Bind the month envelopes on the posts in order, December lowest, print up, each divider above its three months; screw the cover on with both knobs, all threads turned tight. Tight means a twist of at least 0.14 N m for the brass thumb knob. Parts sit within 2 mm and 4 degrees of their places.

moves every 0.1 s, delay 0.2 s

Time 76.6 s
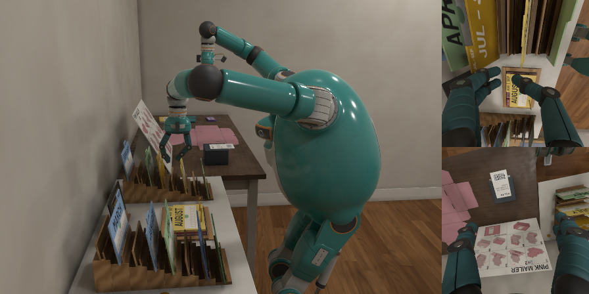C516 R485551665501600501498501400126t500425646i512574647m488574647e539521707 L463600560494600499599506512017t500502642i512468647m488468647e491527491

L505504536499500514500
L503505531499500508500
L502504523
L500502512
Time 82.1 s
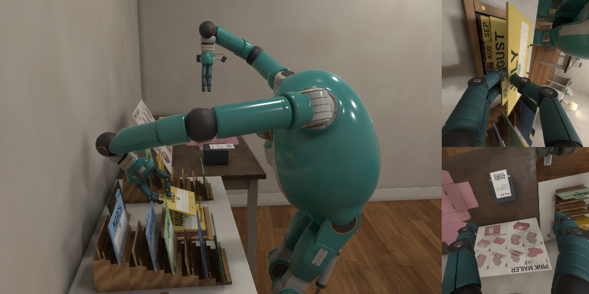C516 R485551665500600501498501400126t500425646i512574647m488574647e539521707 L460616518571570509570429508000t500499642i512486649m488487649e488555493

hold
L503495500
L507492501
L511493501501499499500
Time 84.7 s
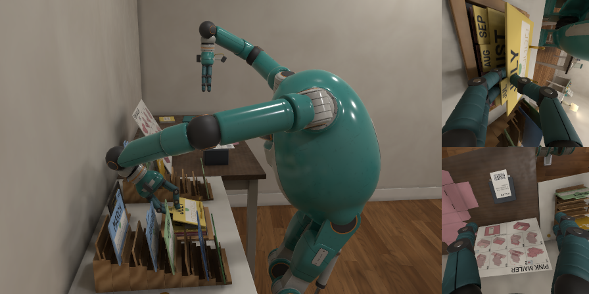C516 R485551665500600501498501400126t500425646i512574647m488574647e539521707 L467627519571569509569428508000t500499642i512486649m488487649e490559488

Lt500506500i500488500m500488500
Lt500509500i500489499m500489499
Lt500511501
Lt500504501i500487500m500487500
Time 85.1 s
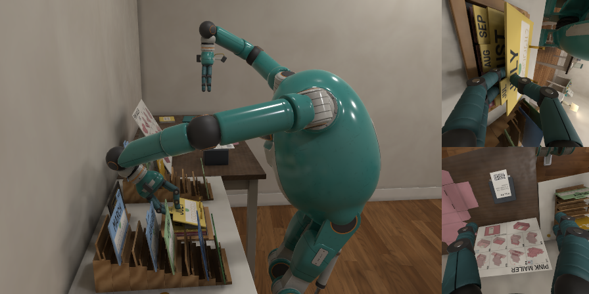C516 R485551665500600501498501400126t500425646i512574647m488574647e539521707 L467627519571570509569428508001t500501641i512482649m488483649e490559488

Lt500497500i500491501m500491501
Lt500494500i500494501m500494501
Li500499501m500499501
hold
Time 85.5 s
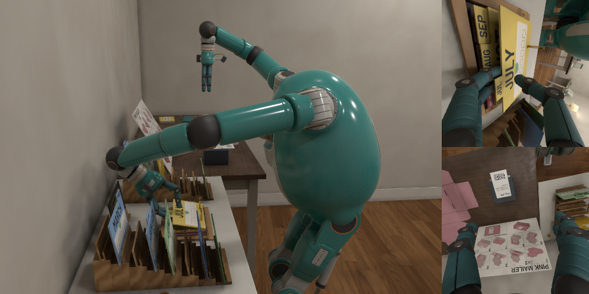C516 R485551665500600501498501400126t500425646i512574647m488574647e539521707 L467627519571570509569428509019t500506642i512469649m488470649e490559488

hold
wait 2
L491495500500499502500
L482490501500500505500
L483481509499500510500
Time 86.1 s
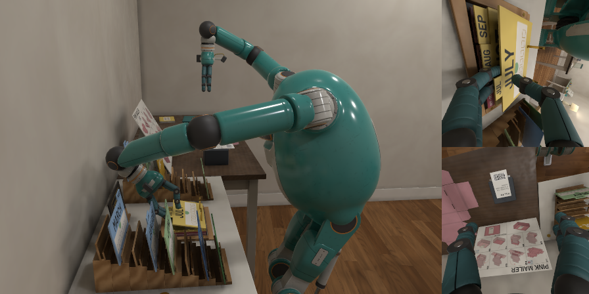C516 R485551665500600501498501400126t500425646i512574647m488574647e539521707 L467627519571570509569428508016t500502642i512469650m488469650e490559488

L488475518498500515500
L492470523498500517500
L495469525498500518500i500499498m500499498
L495470525498500518500e505467491
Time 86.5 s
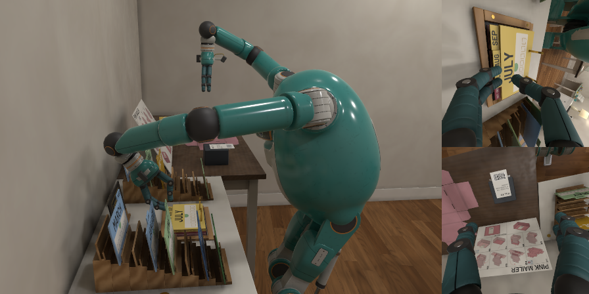C516 R485551665500600501498501400126t500425646i512574647m488574647e539521707 L460620523560579508579439510016t500502642i512469650m488469650e489552487

L495470526498500518500i500498498m500498498
L495472527498500517500
L494473528498500517500i500499499m500499499
L494476530498500518500m500499499
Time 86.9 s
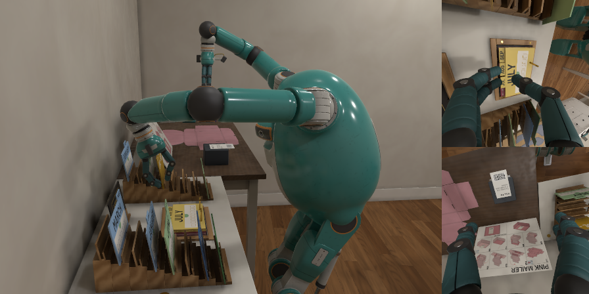C516 R485551665501600501498501400126t500425646i512574647m488574647e538521707 L457607534537593505592463511016t500502642i512468648m488469648e491538484

L494479532499500518500
L493485534499500517500
L492490536498500517500
L492496537498500518500e495487525
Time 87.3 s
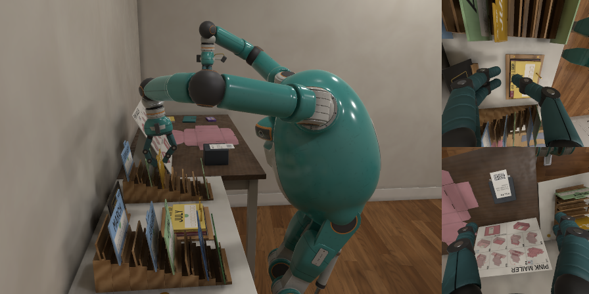C516 R485551665500600501498501400126t500425646i512574647m488574647e538521707 L453597547511599502599489512017t500502642i512468647m488468647e492529487

L492499538498500518500
L492502539498500516500
L491505539499500513500
L491504533500500508500
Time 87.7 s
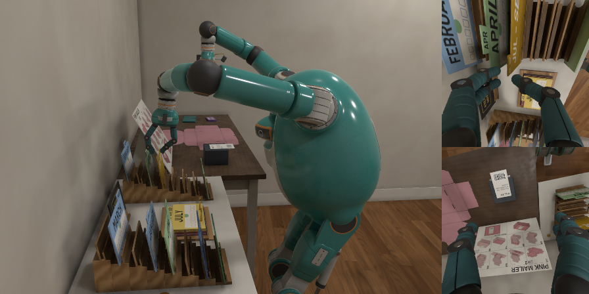C516 R485551665500600501498501400126t500425646i512574647m488574647e539521707 L448594563484599498598516511017t500502642i512468647m488467647e489524497

L494504523
L497502512
hold
L500500500
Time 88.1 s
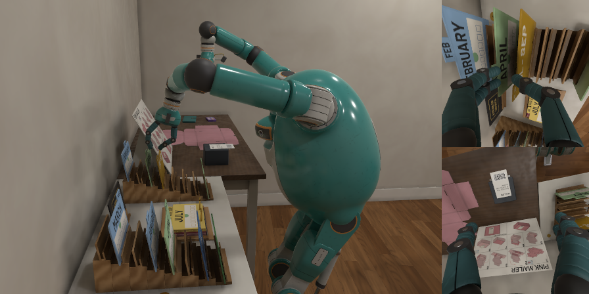C516 R485551665500600501498501400126t500425646i512574647m488574647e539521707 L445596577472596497595528511017t500502642i512468647m488467647e487525510

hold
hold
L501507500
L503514500499499500500
L504520500
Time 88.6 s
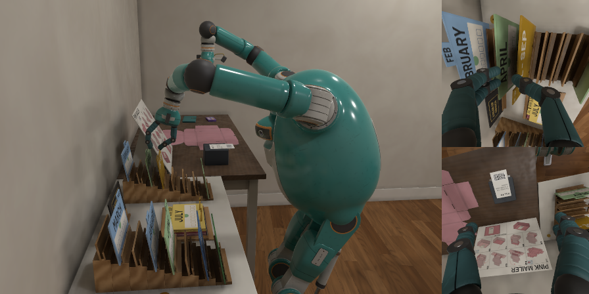C516 R485551665500600501498501400126t500425646i512574647m488574647e539521707 L444596578472596497595529511017t500502642i512468647m488467647e486525511

L504521500
L503519500
L503515500
L502509500
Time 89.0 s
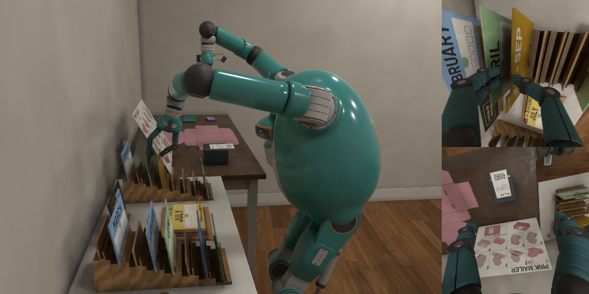C516 R485551665500600501498501400126t500425646i512574647m488574647e539521707 L446603578472596496595529512017t500502642i512468647m488467647e486529512

hold
hold
Lt500495496i500510499m500508500
Li500510502m500509503
Lt500496497i500510501m500509502
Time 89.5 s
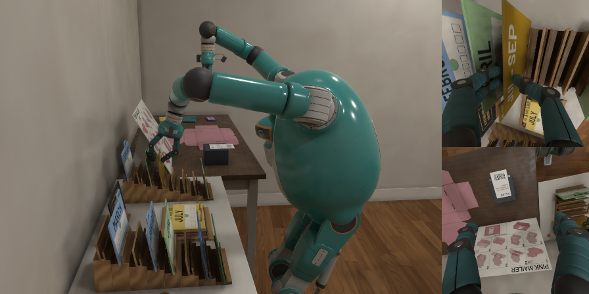C516 R485551665500600501498501400126t500425646i512574647m488574647e539521707 L447608578472596496595529512017t500502642i512468647m488467647e485531512

Li500511501m500511501
Li500513499m500514499
Li500513498m500514498
Lt500499500i500514497m500511498
